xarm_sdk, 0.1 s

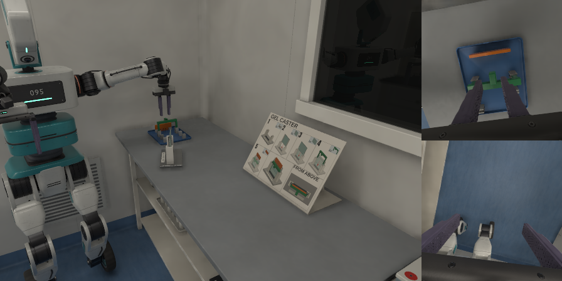R 417 -141 267, 0 0 -100, 0 -100 0, 128. L -38 686 138, 0 -1 -100, 17 99 -1, 38. Base. Camera 1503 -195 685, -72 58 -38, 63 78 0
right.set_servo_cartesian([416.7, -140.5, 267.3, -179.9, 0.0, 0.0])
right.set_gripper_position(850)
left.set_servo_cartesian([-37.8, 686.1, 138.2, -179.6, 0.1, 170.3])
left.set_gripper_position(251)
base.move(0.0, 0.0, 0.0)

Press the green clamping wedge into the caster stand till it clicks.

right.set_servo_cartesian([417.1, -140.8, 267.1, -180.0, 0.0, 0.0])
left.set_servo_cartesian([-45.0, 690.7, 137.8, -180.1, -0.2, 171.0])
base.move(0.1, 0.0, 0.0)
